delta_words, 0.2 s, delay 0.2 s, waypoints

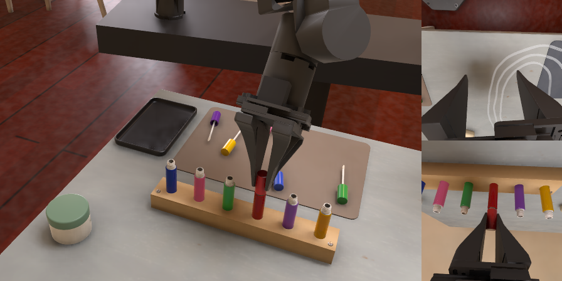R 81 384 435, -27 77 -57, 90 0 -44, 14. L 443 368 543, 4 100 -1, 97 -4 -24, 75. Camera 471, 2 60 80, 100 -4 0

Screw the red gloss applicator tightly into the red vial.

R right 0 cw 5 close 2 L right 0
